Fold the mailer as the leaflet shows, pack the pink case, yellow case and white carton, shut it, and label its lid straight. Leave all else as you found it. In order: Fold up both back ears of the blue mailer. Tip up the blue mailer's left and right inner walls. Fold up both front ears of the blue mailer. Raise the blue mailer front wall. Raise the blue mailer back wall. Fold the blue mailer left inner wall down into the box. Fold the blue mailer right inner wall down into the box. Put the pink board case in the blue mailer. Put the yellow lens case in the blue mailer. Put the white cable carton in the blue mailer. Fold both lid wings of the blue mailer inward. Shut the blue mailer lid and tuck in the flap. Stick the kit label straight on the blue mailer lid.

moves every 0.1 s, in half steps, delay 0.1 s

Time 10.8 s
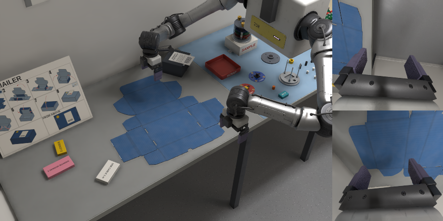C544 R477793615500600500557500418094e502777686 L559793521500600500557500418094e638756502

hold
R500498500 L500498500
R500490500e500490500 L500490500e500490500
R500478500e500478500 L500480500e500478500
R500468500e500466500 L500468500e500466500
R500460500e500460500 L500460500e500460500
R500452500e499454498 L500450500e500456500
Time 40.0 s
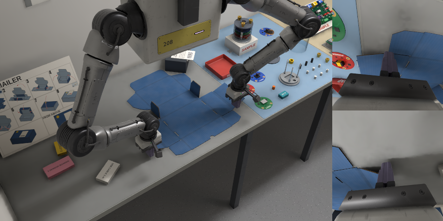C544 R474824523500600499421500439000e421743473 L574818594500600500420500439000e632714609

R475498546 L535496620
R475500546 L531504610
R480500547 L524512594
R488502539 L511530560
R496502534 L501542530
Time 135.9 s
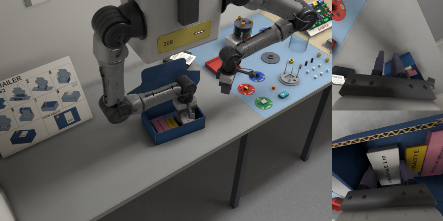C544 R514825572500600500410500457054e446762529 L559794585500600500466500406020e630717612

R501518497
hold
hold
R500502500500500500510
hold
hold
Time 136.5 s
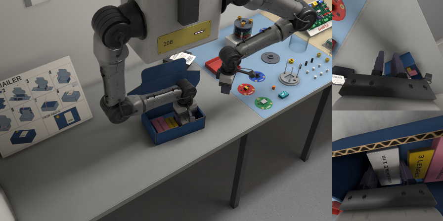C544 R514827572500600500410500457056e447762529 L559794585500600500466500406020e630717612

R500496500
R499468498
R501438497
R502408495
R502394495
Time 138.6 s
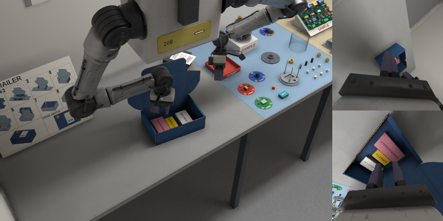C544 R485798556500600500403500526018e405749527 L550790601496579439491439421000e621712631

R390490445500576500500 L455478511445540520500
R390490445499574498500 L459482499455556518500
R389490449497572497500 L463484493460562514500
R395490458490562491500 L465486494466558511500
R412488483477536479500 L473488496473546508500
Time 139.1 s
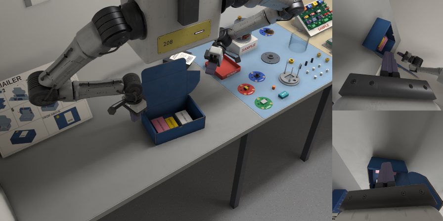C544 R457795542502600499439502579000e378725520 L540785604456544422480410461000e623714627

R435488511463508467500 L482492498481532507500
R458486534453484463500 L492496501491516504500
R471484546450470462500e483466516 L498498501
R477482550448464461500e494484511
R484480545449462458500e498494512
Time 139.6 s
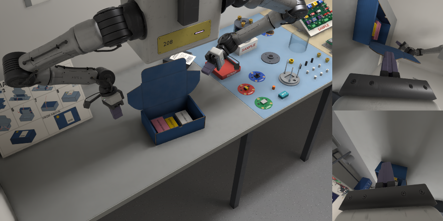C544 R443792547533589467444546569000e370710522 L536784603440534428477406475000e625714624

R494478545457456457500
R507478538465448456500
R520480529475442458500
R529484525480438461500
R530486522483440464500
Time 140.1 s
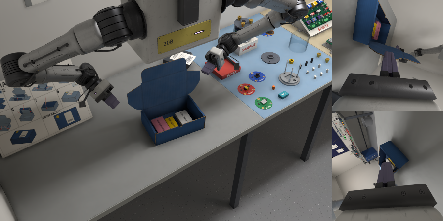C544 R443787557576556468449583525000e370712518 L536784603440534427477406475000e624714624

R526486522487442467500
R520488518490454474500
R513492512493468481500
R507496508496484489500
hold
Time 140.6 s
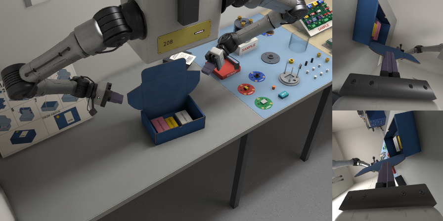C544 R449784562594534499466594499000e373715509 L537784603440534427477406475000e624714624

hold
L498500501
R504498505 L491500499497500499500
R511496511498500501500 L483500500496500500500
R513496510 L484498498
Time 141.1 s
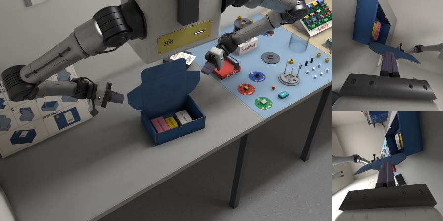C544 R449784563594533500467594498000e373716510 L535784603440533427477406476000e623715624

R514498503 L488498492
R516500496 L494500485
R516502491 L497502482
R515502490 L500502483
R517502489 L499502481
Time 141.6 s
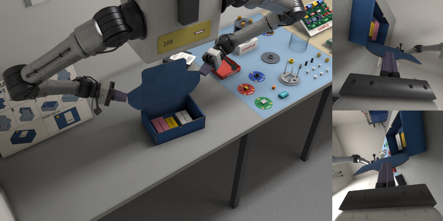C544 R453783563594533499467594497000e373716511 L533783601440532427477405477000e623716624

R521504487 L497502477
R523504487 L496504474
R524504484 L497502471
R525502481 L497502471
R527500481 L496500467
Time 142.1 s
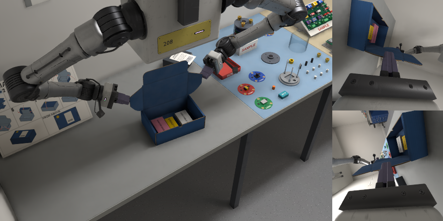C544 R456784559594533499467594497000e374717509 L534784595440532427477405477000e624716622

R531498481 L492500464
R536498483 L489498461
R538498487 L485498463
R538498492 L482498466
R533500496499502498500 L480500471498498501500e493520488
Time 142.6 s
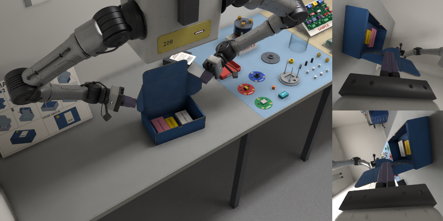C544 R464783555594533499467594497000e375719509 L532783587440532427477405477000e624718621

R530502499499514492500 L482502477493488505500
R526502500500526483500 L484502481487474510500
R520502507497538477500 L483502490482462514500
R515500511497546475500 L481500497480454514500
R509500512494550474500 L484500502477450511500
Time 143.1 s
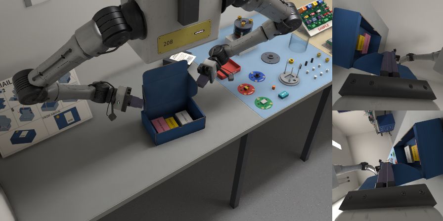C544 R471784555596521479479598501000e380727520 L528784582454521413488402483000e614729621

R504500511492552475500 L489500504476448510500
R499502509491554478500 L493502505477446507500
R496500506491554482500 L498500507481446506500
R494500507490554487500 L499500509484446504500
R494500507492554490500 L499500509488446503500
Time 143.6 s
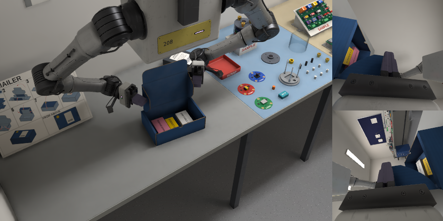C544 R471784557578501438498600499000e390734542 L526784583498500400498400500000e594740627

R495500509496552495500 L497500510492448501500
R496500506499546498500 L497500510498456501500
R497500503502528499500 L498500505500472500500
R499500503
hold
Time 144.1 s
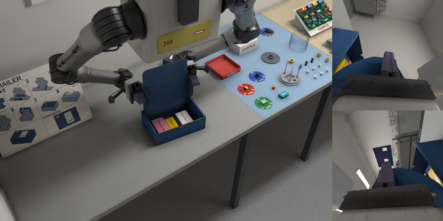C544 R470784558552497415501600497000e397736554 L526784585532496405498400503000e581743631

hold
hold
R508502488503504501500 L506502489503496503500
R515504479508506503500 L513504478509492505500
R516508476513504506500 L514508475513494506500
R514510481516502507500 L507508480516498507500
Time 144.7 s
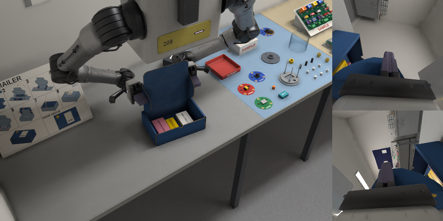C544 R471785555549501413499600501000e397736554 L528785582536500407500400500000e582743631

R509510486517500506500 L502510484516500509500
R510512487518500508500 L502512484517500510500
R511516485522500511500 L505516481522500511500
R512520482524500512500 L506520478526500511500
R513524480529502514500 L507526476530500512500
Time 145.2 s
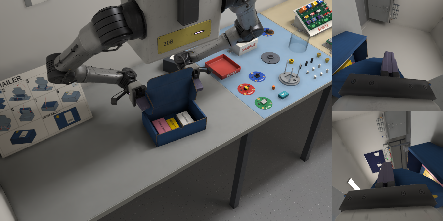C544 R473788551549519415492598518000e394734552 L530788578535519408508402483000e586741631

R513530480534502516500 L507530476534500515500
R514534481537500518500 L506534476537500518500
R512536482539500517500 L506536478540500519500
R511538485540500519500 L503538481540500519500
R510540487540500519500 L504540483540500519500
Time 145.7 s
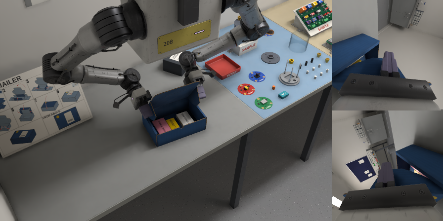C544 R476796545543551426478586546000e391732550 L532796572530551419522414454000e591739630

R509540490537500518500 L501540487537500518500
R507536495534500516500 L500536489534500515500
R506530498529500514500 L498530494529500512500
R504524500523500510500 L499526496523500510500
R504518500516500507500 L497518497516500507500
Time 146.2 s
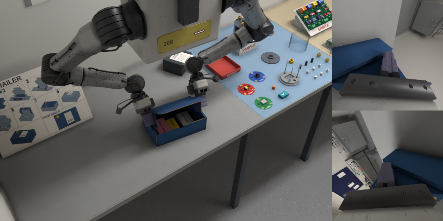C544 R477805543534576445467565569000e391733548 L534805570521575438532435432000e594740628

R503510501509500505500 L497510497509500505500
R503504503
L497502499502500499500
hold
hold
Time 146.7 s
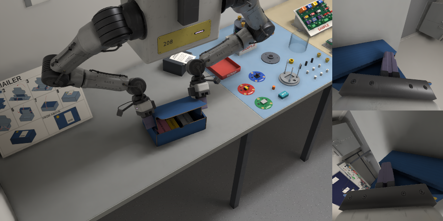C544 R477807543532580449466560572000e392734548 L534806569519580442534440428000e595740627

R495496498500500500540 L504498500
R486490497500502500540 L513490506
R472476505500502500540 L515476522e523480510
R463460515500500500540 L513460538
R449452518501500502540 L518452551
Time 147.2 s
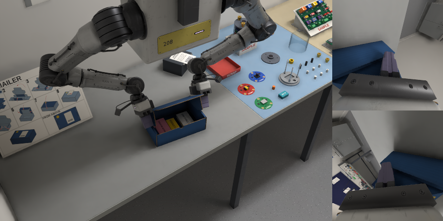C544 R474803543532580449467560573002e387729547 L536803572519579442534440428000e598736629

R447454519498500501540 L524454549503500501500
R463464532494502500540 L526470528512500504500
R486474551488504498540 L524488506527500509500
R500478575484506498540e518494555 L525496488545498515500
R508476590480506499540e531510550 L530494484558498520500
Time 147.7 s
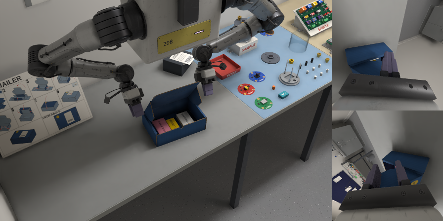C544 R465793552532577444468564570047e383722552 L541795579515587453536451421000e607729631

R535482583485504500540e547524552 L532492483563498524500
R566492562489502500534e560530558 L530490484565498524500
R587502545496502500500 L526482479565500524500
R594504536 L519474473564500526500
R598506530 L512462459565498528500
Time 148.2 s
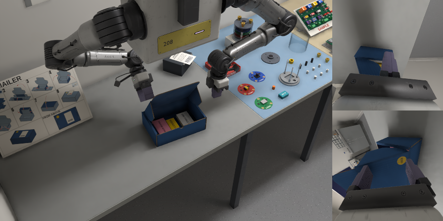C544 R478791570530571436470571564092e398729567 L549792575496600507541508409000e617730616

R595510529 L504450445565498528500
R571524521 L495436433565500528500
R542544509 L491428428566502530500e494540382
R517552500 L473430427560502528500e498528365
R509548494 L454442428552500522500e495518358
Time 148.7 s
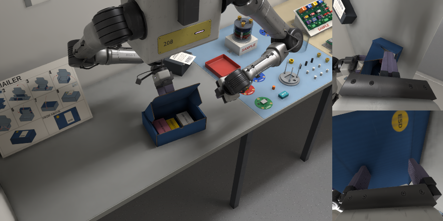C544 R496797575530571436470571564094e414735573 L549777559472576558532565431000e617739588

R503530497 L433462445536500516500e485514370
R499514498 L419482463519500510500e477512393
L412494475508498503500e463518413
L413498476503498501500e457516420
L423498479503500501500e456514433
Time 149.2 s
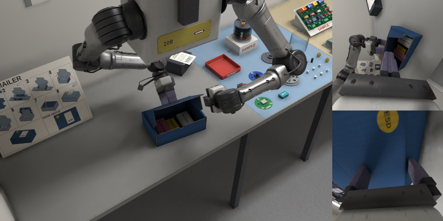C544 R497802574530571436470571564094e415737573 L531770547466559573525581447000e610743560

L437500482e457514452
L461500490
L483500496
hold
hold
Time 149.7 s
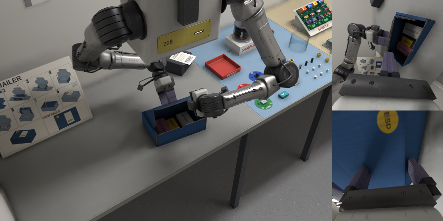C544 R497802574530571436470571564094e415737573 L519770544466558574524582447000e604745553

hold
R499500496 L496502510501498502500
R500500494 L491502521
L491508521502498499500
L494512511
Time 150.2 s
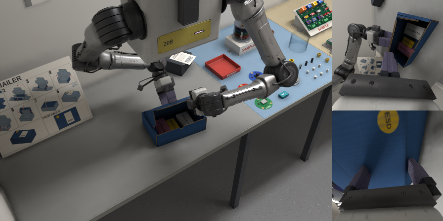C544 R497802574530571436470571564094e415737572 L518770547465557574524582448000e604746556

L496518506
L497522503
L497528503
L498536505
L498544505
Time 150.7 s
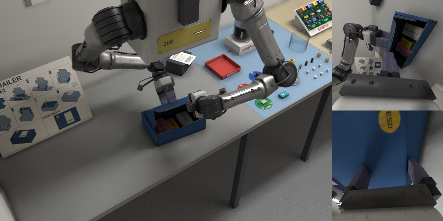C544 R497802574530572437469570565094e414736573 L518775546465557574525582448000e603747556

L496552506
L497556508
R504500490 L496558510
L494558513
L493554514
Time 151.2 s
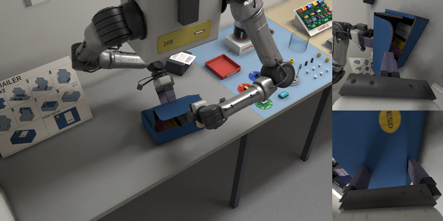C544 R496802575530571436470570564094e414736573 L519788545464557574525582448000e601748558

L491550516
R503504492500500500500 L491544516
L491538516
L491530516
R501500497 L491526516
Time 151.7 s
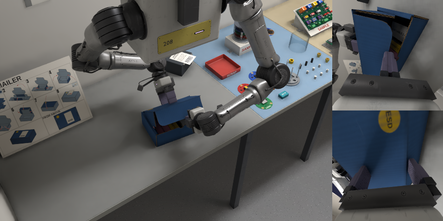C544 R497802574530571437469570564094e414737572 L517798548465557574525582449000e598750560

L493520516
L491518516
L490512519
L493508514
hold
